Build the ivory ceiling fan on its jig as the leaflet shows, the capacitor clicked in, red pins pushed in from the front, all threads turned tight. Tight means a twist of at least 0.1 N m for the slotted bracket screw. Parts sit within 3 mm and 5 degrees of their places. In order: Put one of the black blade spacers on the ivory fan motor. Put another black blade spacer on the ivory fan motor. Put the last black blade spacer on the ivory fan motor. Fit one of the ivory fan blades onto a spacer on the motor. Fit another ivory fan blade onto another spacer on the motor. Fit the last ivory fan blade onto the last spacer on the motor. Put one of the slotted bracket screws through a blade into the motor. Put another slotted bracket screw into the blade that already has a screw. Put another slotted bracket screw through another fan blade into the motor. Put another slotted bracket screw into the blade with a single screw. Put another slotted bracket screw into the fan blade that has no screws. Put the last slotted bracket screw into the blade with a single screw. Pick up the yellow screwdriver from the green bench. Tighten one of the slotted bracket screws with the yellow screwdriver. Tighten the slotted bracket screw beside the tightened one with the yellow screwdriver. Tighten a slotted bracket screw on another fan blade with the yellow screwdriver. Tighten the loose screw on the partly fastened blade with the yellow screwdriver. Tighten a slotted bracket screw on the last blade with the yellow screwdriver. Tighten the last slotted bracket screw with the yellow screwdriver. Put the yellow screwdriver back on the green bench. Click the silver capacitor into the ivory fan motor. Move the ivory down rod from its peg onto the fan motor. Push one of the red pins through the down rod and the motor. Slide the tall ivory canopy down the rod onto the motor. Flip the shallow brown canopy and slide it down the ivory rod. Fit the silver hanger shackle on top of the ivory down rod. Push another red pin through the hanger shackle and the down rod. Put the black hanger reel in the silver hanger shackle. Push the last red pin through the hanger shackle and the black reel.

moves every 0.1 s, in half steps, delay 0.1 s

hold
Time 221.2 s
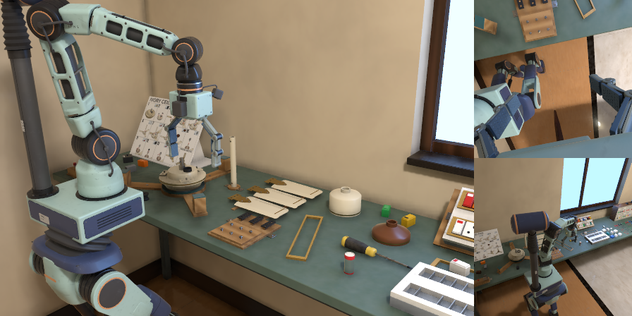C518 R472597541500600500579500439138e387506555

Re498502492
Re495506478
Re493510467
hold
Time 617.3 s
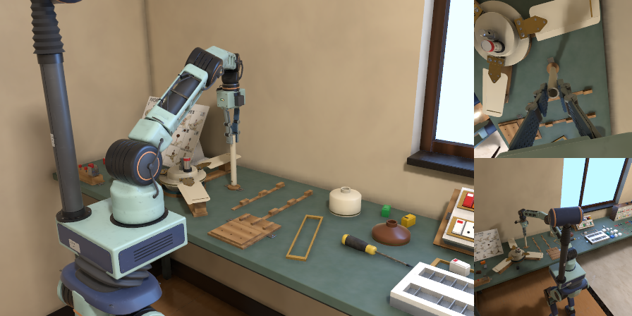C518 R493619680500600500567500575021e476543594

R500464500
R500468500
R500482500
hold
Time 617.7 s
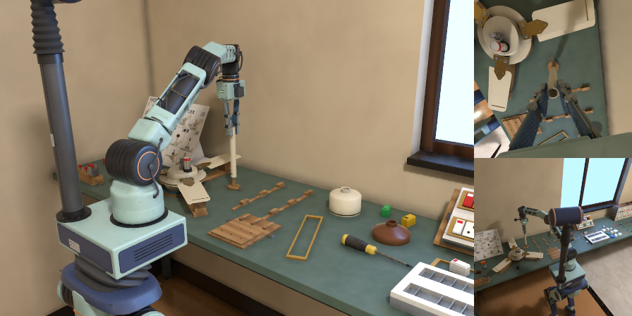C518 R493612680500600500566500575021e474543594

hold
hold
R493478500
R484456502502500501500
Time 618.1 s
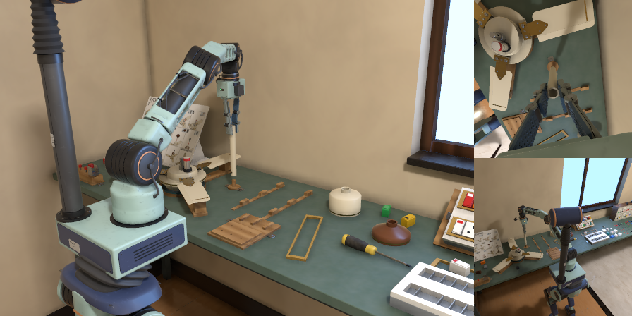C518 R493610680500600500567500575021e474542594

R462438506503500499500
R441434509
R420436512
R407444511
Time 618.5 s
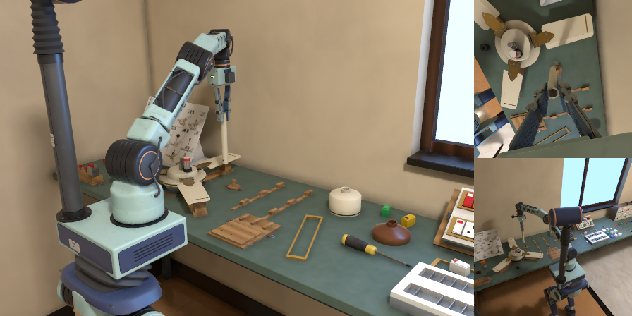C518 R481596682500600501566499575021e467539595

R399452508502500501500
R395458503
R394466498500500500500
R399476494e466486497
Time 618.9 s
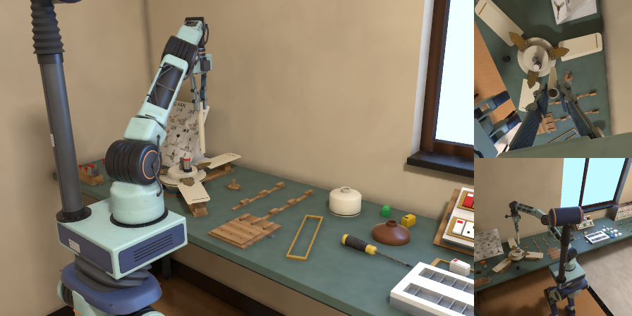C518 R458587683500600502567499575021e457534595

R417490489499502502500
R435504486
R463518490
R488526497497500501500
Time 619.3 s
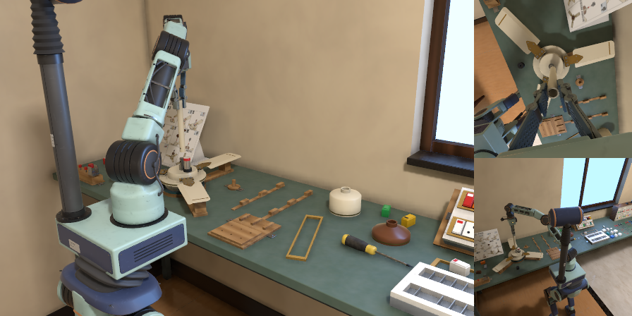C518 R443588680500600501567499574021e453531593

R502518501
R502506501
hold
hold
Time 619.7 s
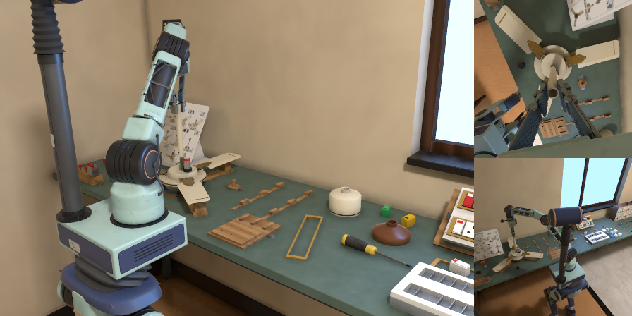C518 R443590680500600500567500574021e453532594

hold
R502504501
R502508501
R502510501
R500510500
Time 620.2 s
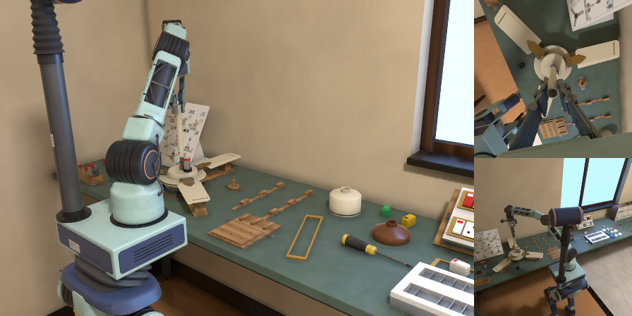C518 R443592681500600500567500574021e454532594

R501510498
R501510498
R500510500
R500510500
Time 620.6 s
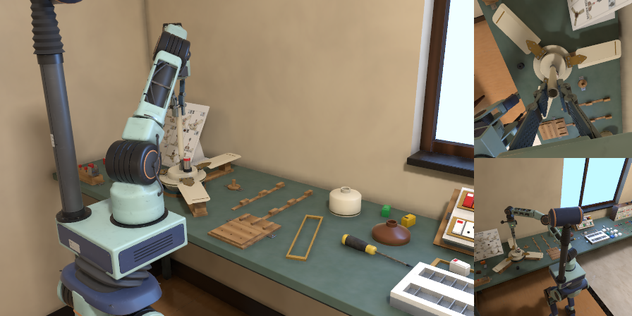C518 R444594681500600500567500574021e454532594

R500510500
R500508500
R500510500
R500510500
